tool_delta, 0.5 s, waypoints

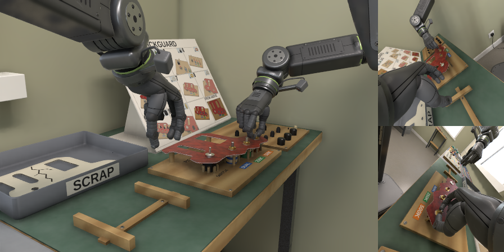R 158 242 774, -5 100 -5, -65 -7 -75, 3, tips 15 27 90, 16 49 92, 5 37 56, -8 35 50, -18 34 45. L -38 165 532, 0 100 0, -52 0 -85, 40, tips 13 -13 104, 20 -66 105, 6 -65 105, -8 -34 56, -18 -33 50. Base. Camera 273, 0 26 96, 100 -1 0

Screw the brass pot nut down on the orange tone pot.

R499497500500496552497t502512495i502489494m500501498r500502496l500501499 L500500500500500500499t500500500i500501500m500499500r499500500l500500500 B500500500
